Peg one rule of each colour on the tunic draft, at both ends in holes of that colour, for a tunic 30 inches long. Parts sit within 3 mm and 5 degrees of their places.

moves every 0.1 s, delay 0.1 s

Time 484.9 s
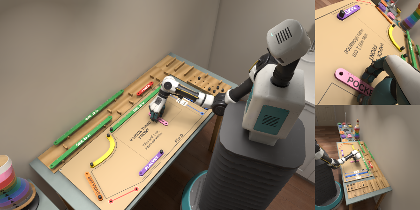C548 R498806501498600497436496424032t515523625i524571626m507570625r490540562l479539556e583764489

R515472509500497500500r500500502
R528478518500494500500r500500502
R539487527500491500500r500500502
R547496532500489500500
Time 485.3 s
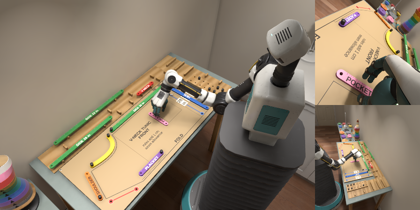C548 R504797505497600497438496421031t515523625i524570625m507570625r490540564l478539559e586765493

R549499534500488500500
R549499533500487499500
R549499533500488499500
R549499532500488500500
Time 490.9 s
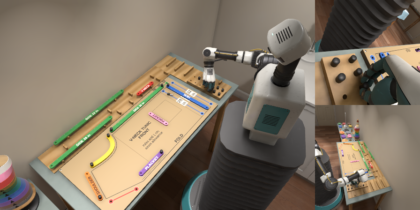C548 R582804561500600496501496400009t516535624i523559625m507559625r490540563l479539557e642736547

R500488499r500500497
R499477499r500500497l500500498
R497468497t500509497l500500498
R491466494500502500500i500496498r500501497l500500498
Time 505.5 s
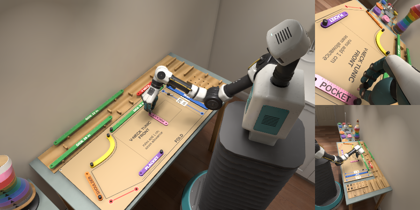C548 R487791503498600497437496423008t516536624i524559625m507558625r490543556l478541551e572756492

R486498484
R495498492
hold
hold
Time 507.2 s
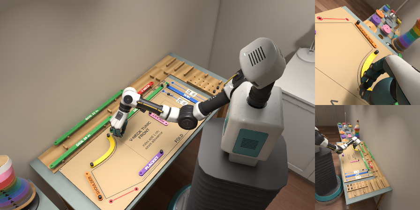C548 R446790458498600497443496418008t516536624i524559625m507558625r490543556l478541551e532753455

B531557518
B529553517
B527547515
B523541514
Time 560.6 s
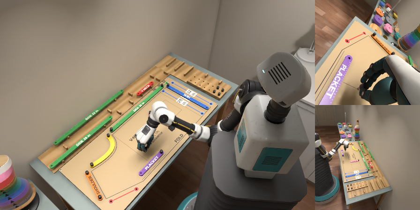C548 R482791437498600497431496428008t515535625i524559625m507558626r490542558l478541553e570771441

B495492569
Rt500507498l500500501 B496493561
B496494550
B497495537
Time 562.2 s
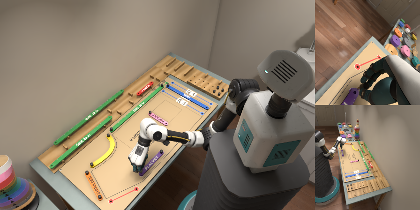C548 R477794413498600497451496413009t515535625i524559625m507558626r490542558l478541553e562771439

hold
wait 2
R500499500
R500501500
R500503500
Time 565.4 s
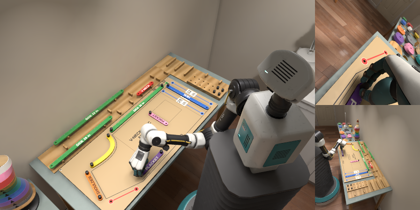C548 R477805413498600497451496413009t516535625i524559625m507559626r490542558l478541553e565772439

Rt499489499i500511499m500512499r500500502l500500501
Rt499488499i500511500m500513499r500499505l501498503
Rt499488499i500507500m500508499
Rt500496500m500502500r500499504l500500502
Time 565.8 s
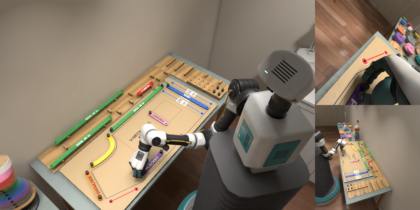C548 R477805412498600497451496413028t515526624i524568625m507569625r490542560l478540554e565772439

Rr500499503l500500502
Rt500502500r499500502
R500493500t500502500r500500502l500500502
R500482500r500500501l500500502
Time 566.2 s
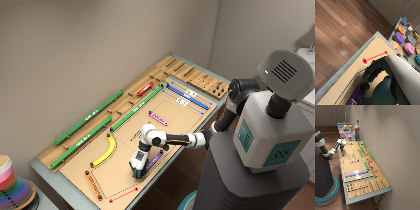C548 R477805413498600497451496413034t515522624i524571625m507571625r490541565l479539558e565772439

R500475508500503500500
R499475523500508500500
R499483539500513500500
R498492550500517500500
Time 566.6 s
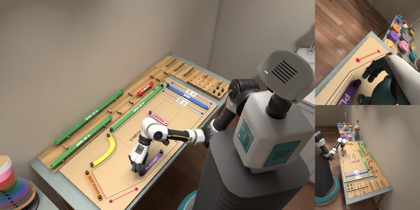C548 R477796418498600497445496417033t515523624i524571625m507571625r490540566l478539559e564771443

R498497555500520500500
R498499557500521500500
R498499556500521500500
R497499556500521500500
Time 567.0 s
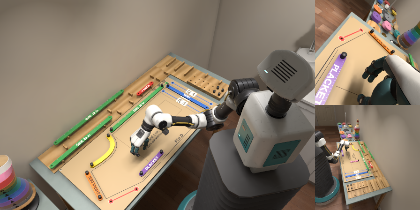C548 R476796441498600497425496434033t515523624i524571625m507571625r490540566l478539559e569769467

R497498556500521500500
R497499556501521500500
R497499556501521500500
R497499557501521501500
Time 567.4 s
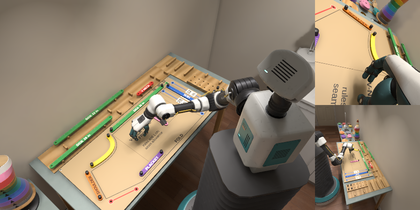C548 R474796464497600498409497459033t515523624i524571625m507571625r490540566l478539559e574759489

R497498557500521501500
R497498557500521500500
R497499557500521500500
R497499557501521500500
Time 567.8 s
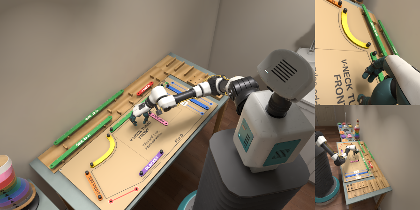C548 R473796487497600499401496486033t515523624i524571625m507571625r490540566l478539559e577744505

R497499556501521500500
R498498557501521500500
R499499557500521500500
R501499557500521500500
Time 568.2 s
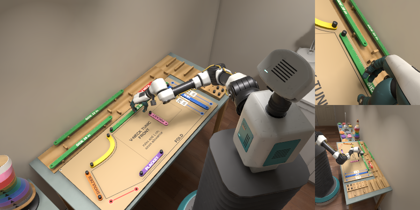C548 R472796510496600500401496515033t515523624i524571625m507571625r490540566l478539559e577733513

R502499557500520500500
R504498559501519500500
R507498558501517500500
R510498558501516500500
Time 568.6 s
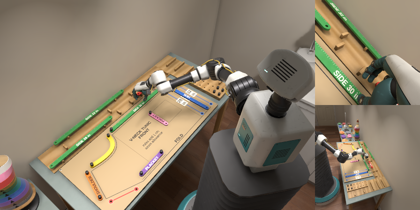C548 R472796533497600501409497540033t515523624i524571625m507571625r490540566l478539559e575726517

R512498557501516500500
R512498553500515500500
R510500544500512500500
R508503530501508500500
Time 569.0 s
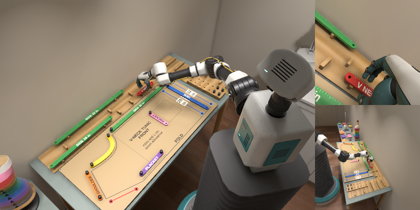C548 R476796556497600501419497559033t515523624i524571625m507571625r490540566l478539559e573724517

R505504515501505500500
R502502505
hold
hold
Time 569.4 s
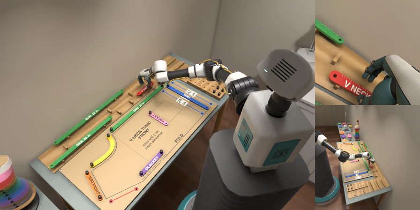C548 R477798562497600502423497563033t515523624i524571625m507571625r490540566l478539559e571727516

hold
R501497498
hold
R501501498
R502509498
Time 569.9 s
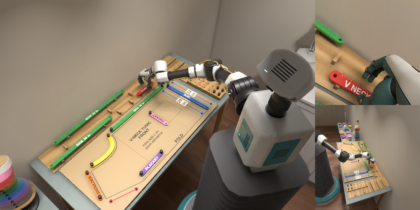C548 R477798562497600502423496563033t515523624i524571625m507571625r490540566l478539559e571727515

R502515497
R501516497
R500512498
hold
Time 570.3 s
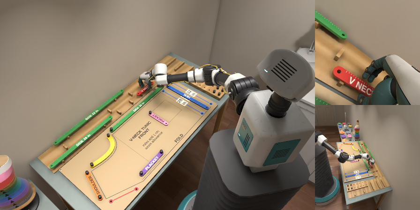C548 R478804562497600502423497563033t515523624i524571625m507571625r490540566l478539559e569733512

hold
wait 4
R501497499
hold
hold
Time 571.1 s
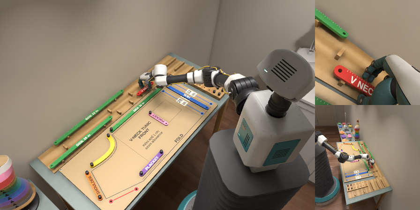C548 R478805562497600502423496563033t515523624i524571625m507571625r490540566l478539559e569735511

hold
Rt500504500i500495500m500495500
hold
Rt500504500i500495500m500495500
Rt500503500i500495500m500495500
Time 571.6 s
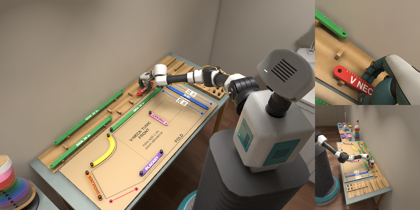C548 R478805562497600502423496563025t515526624i524566625m507567625r490540566l478539559e569734511

Rt500503500i500495500m500495500
Rt500499500i500495500m500495500
Rt500503499i499499499m500499499
Rt501510498i499498499m499498499r500500498l501500499
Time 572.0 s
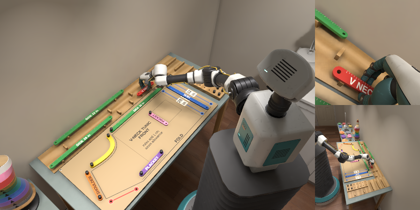C548 R478804562497600502423496563022t515526624i524562626m507562626r490540566l478539559e569734511

Rt502516496i499496498m499496498r500500497l501500497
hold
Rt501514496i499492498m500493497r500500497
Rr500500497l500500498
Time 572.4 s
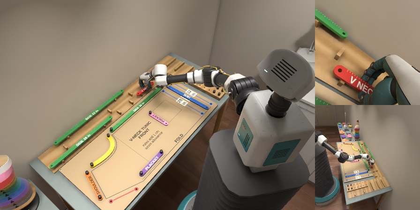C548 R478805562497600502423496563019t515529624i524564625m506563625r490540563l479539557e569734511

Rl501500498
Rr500500497l501501498
R501496498i499493498l500501498
R501487499r500501497l500500498
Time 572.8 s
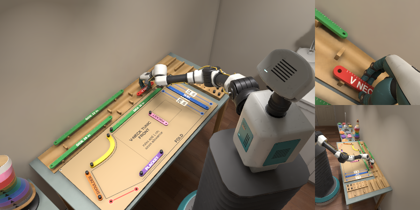C548 R478805562497600502423496563019t515529624i524563625m506563625r491540560l479540554e569734511

R501476498l500500498
R501467495
R502466489500501500500r499501498l500501499
R504474479500505499500
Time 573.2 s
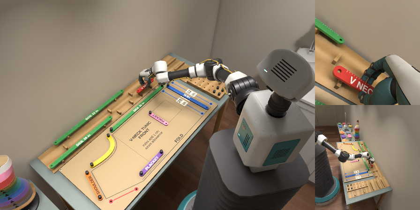C548 R478796561497600502423496564019t515529624i524563625m506563625r491541557l479540552e571727516

R505484469500509499500
R506492461500511500500r500502499l500501499
R507496453500514500500
R510498446499516500500
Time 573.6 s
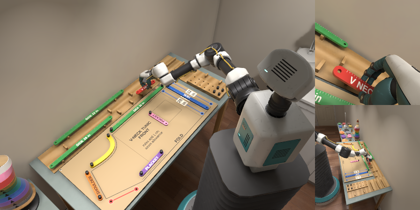C548 R479791549498600504431496572019t515529624i524563625m506563625r490543556l478541551e571708522

R513497444499517500500
R517497444500516500500
R522497445500512500500
R528498449500508500500
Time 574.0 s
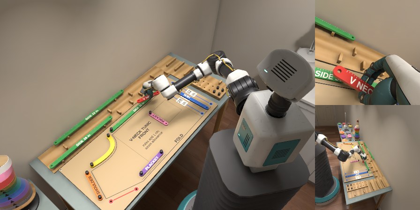C548 R485790527498600503449496586019t515529624i524563625m506563625r490543556l478542551e576719520

R531499452500506499500
R533500452499506499500
R533500452499506499500
R533499452500506499500
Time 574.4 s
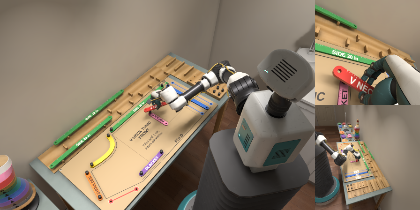C548 R497790508498600503457496590019t515529624i524563625m506563625r490543556l478542551e583730515

R532500453500506499500t500513497
R531500454500506499500
R529500456500506499500
R527500459500505500500
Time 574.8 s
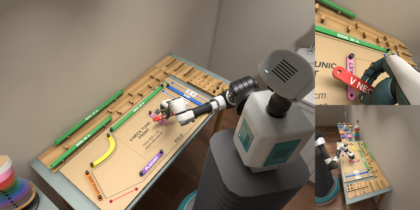C548 R510790491498600503464496593019t514529624i524563625m506563625r490543556l478542551e594756492

R520500468500504500500
R515500477
R507500488
hold
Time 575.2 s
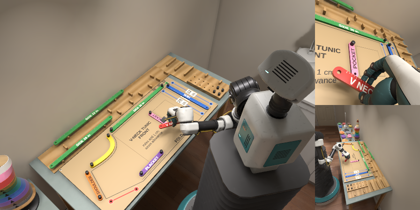C548 R518790479498600503469496595019t514529624i524563625m506563625r490543556l478542551e601769466

hold
R499499499
hold
R500498498500501500500
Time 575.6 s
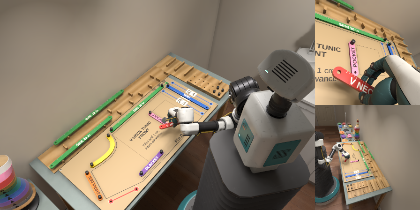C548 R518790479499600503469496595019t514529624i524563625m506563625r490543556l478542551e602769464

hold
B504504501
B511510504
R498499497 B519517507
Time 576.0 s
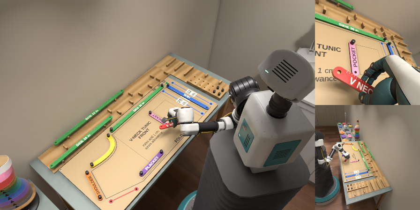C548 R518790478498600503469497595019t514529624i524563625m506563625r490543556l478542551e601769463

B527524510
B533531512
B539536513
B544541515
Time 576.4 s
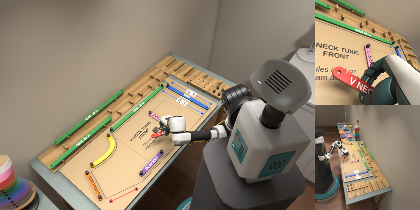C548 R505790462499600503466497594019t514529624i524563625m506563625r490543556l478542551e591770451

B547544517
B549546518
Rt502514496 B550547518
B551547518
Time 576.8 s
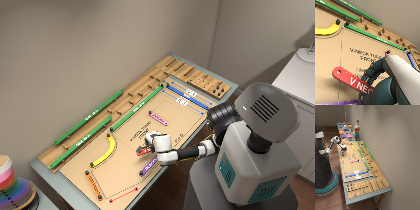C548 R486790435498600503462496592019t514529624i524563625m506563625r490543556l478542551e573769430

B549546517
B547544517
B542540515
B537535513
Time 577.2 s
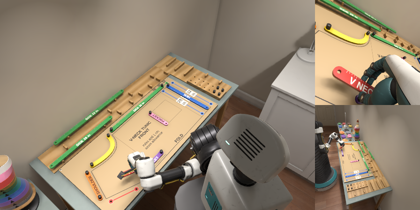C548 R468790406498600503457496590019t515529624i524563625m506563625r490543556l478542551e555769405

B532530511
B525522509
B518516507
B510509504
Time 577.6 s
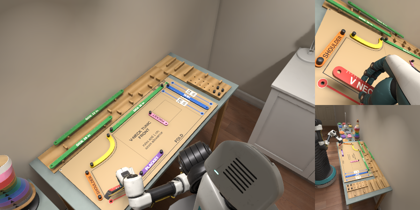C548 R458790388498600503454496589019t515529624i524563625m506563625r490543556l478542551e543769389

hold
hold
hold
hold
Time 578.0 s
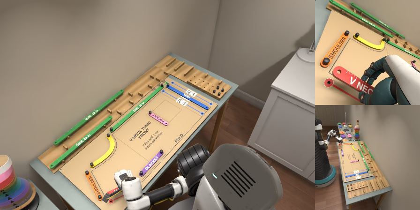C548 R457790387498600503454497589019t515529624i524563625m506563625r490543556l478542551e541769386

hold
hold
hold
hold
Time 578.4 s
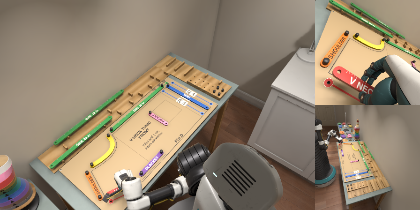C548 R457790386498600503454496589019t515529624i524563625m506563625r490543556l478542551e541769386

hold
R500510498
R500520497
R501525497
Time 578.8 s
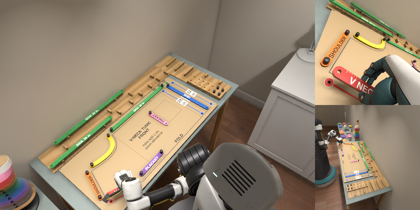C548 R457793386498600503454497589019t515529624i524563625m506563625r490543556l478542551e542769385

R500521498
R500513498
hold
R500499499
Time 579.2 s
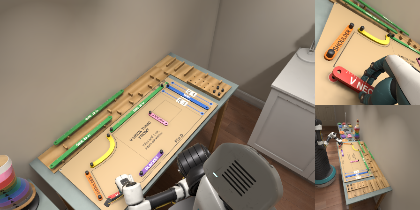C548 R457800386498600503454497589019t515529624i524563625m506563625r490543556l478542551e545769383

hold
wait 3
R498499499
hold
hold
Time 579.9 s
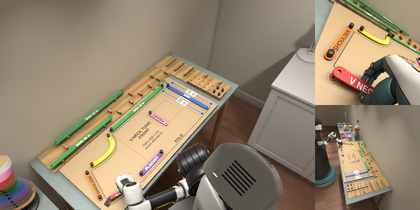C548 R457800386498600503454497589019t515529624i524563625m506563625r490543556l478542551e545769383

R500499498
hold
hold
R500506499
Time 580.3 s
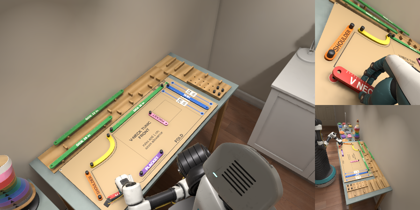C548 R457800386498600503454496589019t515529624i524563625m506563625r490543556l478542551e545769383

R500513499500501500500
R501516498
R501513498
R500507498
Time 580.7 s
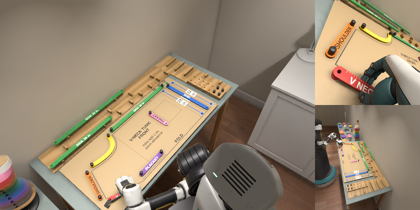C548 R457805386498600503455497589019t515529624i524563625m506563625r490543556l478542551e546769382

R500502499
hold
hold
Rt501507498i500497499m500497499
Rt499500500i500499500m500499500
